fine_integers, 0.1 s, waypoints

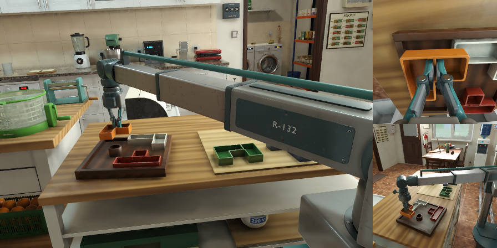R 572 -769 94, 0 0 -100, -99 14 0, 3. Base. Camera 403 307 453, -9 -94 -33, -99 12 -5
57158,-76922,9401,20621,-23660,-59,330,0,0,0

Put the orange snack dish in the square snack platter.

58596,-77350,8601,20704,-23558,-56,0,-16,8,-1
